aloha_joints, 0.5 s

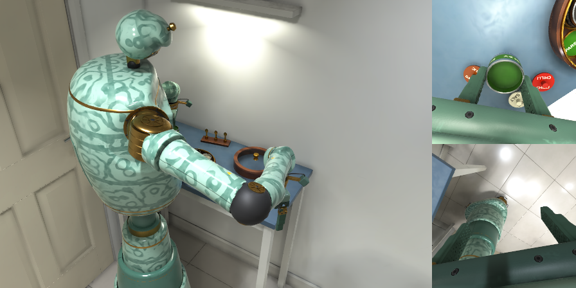R joints 80 59 -97 114 -130 93 -151, 386 -277 224, 0 0 -100, 0 -100 0, 110. L joints -33 39 28 113 81 -110 12, 205 497 108, 0 1 -100, -32 -95 -1, 53. Torso joints 518. Base. Camera -42 -1046 1051, 24 80 -55, 96 -28 3
[-0.575, 0.684, 0.483, 1.973, 1.420, -1.923, 0.210, 0.48, 1.401, 1.036, -1.692, 1.997, -2.265, 1.616, -2.634, 1.00, 0.518, 0.000, 0.000, 0.000]

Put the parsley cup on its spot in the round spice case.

[-0.518, 0.679, 0.222, 2.184, 1.355, -2.013, 0.215, 0.41, 1.400, 1.036, -1.692, 1.995, -2.265, 1.614, -2.633, 1.00, 0.519, 0.000, 0.000, 0.000]
